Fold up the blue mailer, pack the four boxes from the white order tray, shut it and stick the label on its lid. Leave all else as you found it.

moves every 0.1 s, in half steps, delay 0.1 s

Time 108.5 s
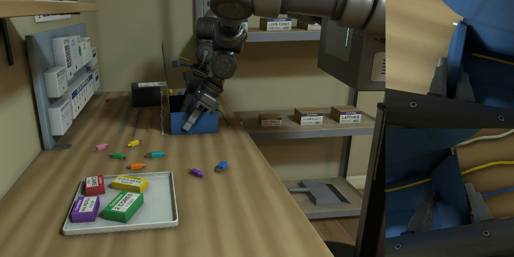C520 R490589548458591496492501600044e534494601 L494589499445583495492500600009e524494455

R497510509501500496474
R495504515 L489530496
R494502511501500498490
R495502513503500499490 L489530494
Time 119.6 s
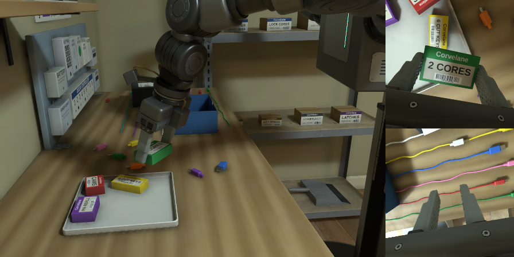C520 R501554599474597498493501600031e566473637 L482573422471594518555501583073e550489375

L559486630500536500500e473484533
L560486633500540500500e469484540
L559488632501540498500e463482548
L559488630501542498500e460482558
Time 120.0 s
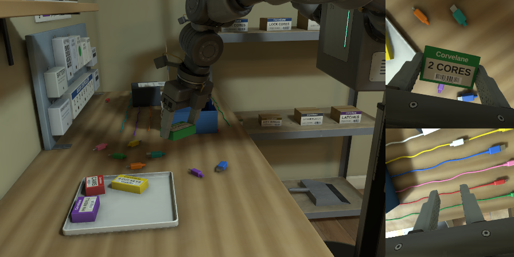C520 R501554599474597498493501600031e566473637 L493570444475594523572502569073e546487380

L559488632503542499500e459478566
L555488630502540501500e457484572
L548490632500538500500e453484589
L532492635500534500500e451490601
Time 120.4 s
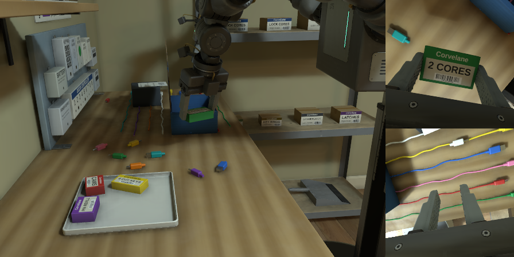C520 R501554599474597498493500600031e566473637 L504568470483594529588501547073e538483393

L514496637501532498500e453492613
L496498639501526498500
L482500638500524500500
L476500638502520501500
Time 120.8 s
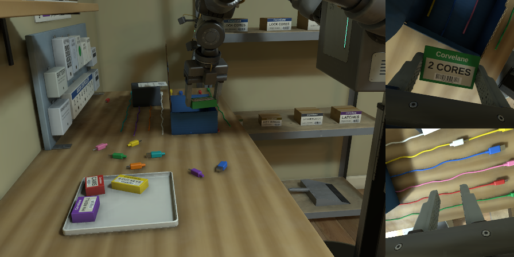C520 R501554599474597498493500600031e566473637 L506568496490594532596500528073e529481415

L472500637502520501500
L472500635502518501500
L473502633499520502500
L477522611499516502500
